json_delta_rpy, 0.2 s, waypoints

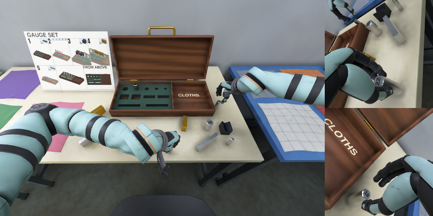R 564 -277 79, 0 0 -100, 100 9 0, 36, tips 13 15 105, 18 63 105, 4 64 105. L 331 -31 57, 0 1 -100, -71 70 0, 16, tips 14 -25 104, 18 -54 105, 3 -54 105. Base. Head 0 43. Camera 144 -1 518, 63 0 -77, 0 -100 0

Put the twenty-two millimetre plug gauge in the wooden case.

{"right": {"position": {"x": 0.6, "y": 0.8, "z": -0.5}, "rotation": {"roll": 0.4, "pitch": 0.1, "yaw": -0.4}, "thumb": {"thumb_x": -0.5, "thumb_y": -0.1, "thumb_z": -0.5}, "index": {"index_x": 0.0, "index_y": 0.3, "index_z": -0.3}, "middle": {"middle_x": 0.0, "middle_y": -0.9, "middle_z": -0.5}}, "left": {"position": {"x": 10.0, "y": 0.0, "z": 60.0}, "rotation": {"roll": -0.5, "pitch": 0.0, "yaw": 0.0}, "grip": 0.02, "thumb": {"thumb_x": 0.0, "thumb_y": -8.5, "thumb_z": -2.5}, "index": {"index_x": -0.4, "index_y": 5.5, "index_z": -2.0}, "middle": {"middle_x": 0.0, "middle_y": 4.0, "middle_z": -1.0}}, "base": {"forward": 0.4, "left": -0.8, "turn_left": 0.0}}
